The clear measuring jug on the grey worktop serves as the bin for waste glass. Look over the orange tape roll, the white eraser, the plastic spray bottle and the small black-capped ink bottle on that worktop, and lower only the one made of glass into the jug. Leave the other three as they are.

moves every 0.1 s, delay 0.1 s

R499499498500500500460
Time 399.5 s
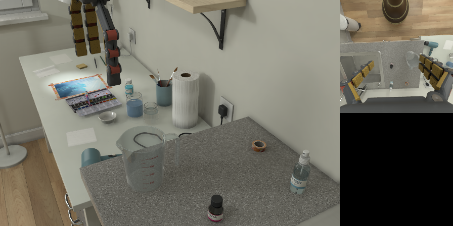C531 R472561382500600500453500589132e380472335

R503503499500500500460
R510509501500500500460
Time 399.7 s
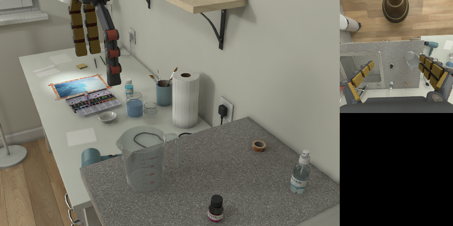C531 R472561382500600500453500589132e380472335

R519518503
R528526504500500500460
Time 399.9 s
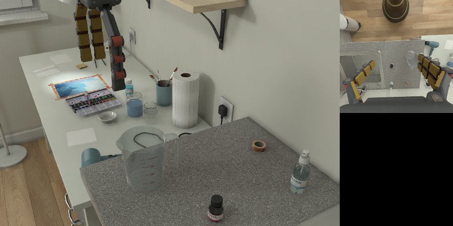C531 R475564383500600500453500589123e382473336

R533533505500500500460
R535535506501500499460
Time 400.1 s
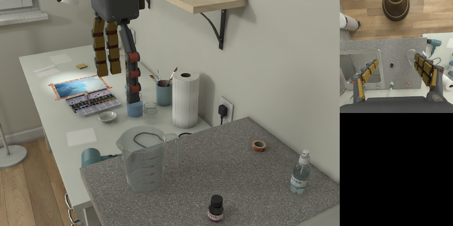C531 R482570384500600499454500589106e388476339

R534536506501500499465
R533536506
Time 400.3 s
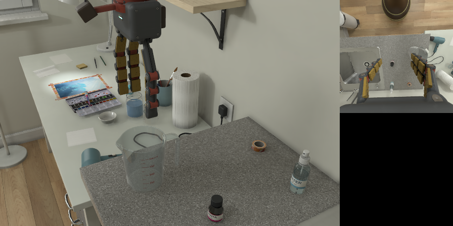C531 R490579386499600500454500589087e396481342

R534536506
R535537506
